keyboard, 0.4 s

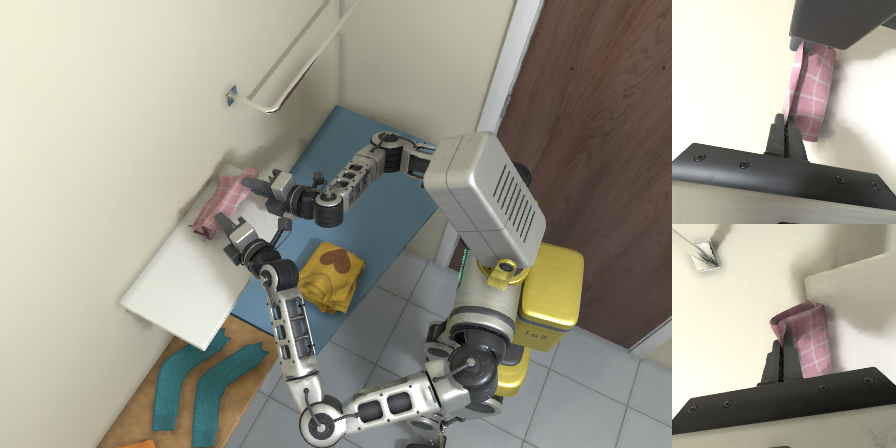R -195 1102 748, -86 22 46, 19 97 -11, 3. L -246 1104 656, -64 21 74, 20 97 -11, 3. Base. Camera 1554, 0 86 50, 100 0 0

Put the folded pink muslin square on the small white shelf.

R> d3 f3 s2 z2 L> d3 f4 s2 x1
